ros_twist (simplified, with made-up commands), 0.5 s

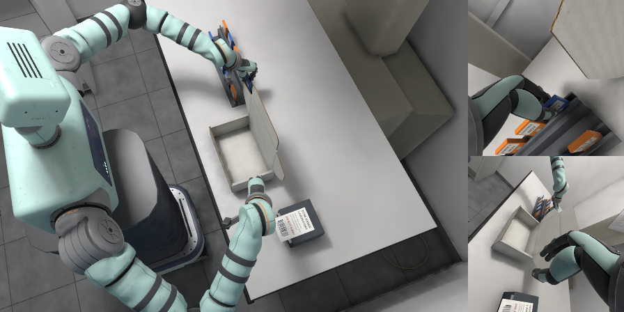R 427 -210 252, 15 0 -99, 35 94 5, 26, tips 13 20 104, 18 59 106, 4 59 105. L 577 246 95, 0 0 -100, -100 0 0, 6, tips 13 -29 105, 18 -47 106, 3 -48 106. Base. Camera 279 -446 1217, 12 35 -93, 94 -34 -1

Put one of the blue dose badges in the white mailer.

right_twist: {linear: {x: 0.000, y: 0.000, z: 0.000}, angular: {x: 0.00, y: 0.00, z: 0.00}}
right_gripper: {position: 0.026}
right_thumb: {thumb_x: 0.000, thumb_y: 0.000, thumb_z: 0.000}
right_index: {index_x: 0.000, index_y: 0.000, index_z: 0.000}
right_middle: {middle_x: 0.000, middle_y: 0.000, middle_z: 0.000}
left_twist: {linear: {x: -0.003, y: -0.001, z: 0.031}, angular: {x: 0.00, y: 0.00, z: 0.00}}
left_gripper: {position: 0.000}
left_thumb: {thumb_x: 0.004, thumb_y: -0.032, thumb_z: -0.013}
left_index: {index_x: -0.001, index_y: 0.019, index_z: -0.009}
left_middle: {middle_x: 0.000, middle_y: 0.003, middle_z: -0.005}
cmd_vel: {linear: {x: 0.000, y: 0.000}, angular: {z: 0.000}}
